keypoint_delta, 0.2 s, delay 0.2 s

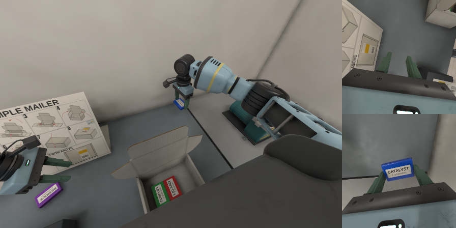R 57 430 490, 0 100 1, -52 -1 86, 74. L -354 425 134, 43 88 20, 43 0 -90, 40. Base. Camera 1333, 0 73 68, 100 0 0

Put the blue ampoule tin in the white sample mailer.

R501499498495500510505500492 L501499498500500501500500501 B401463500
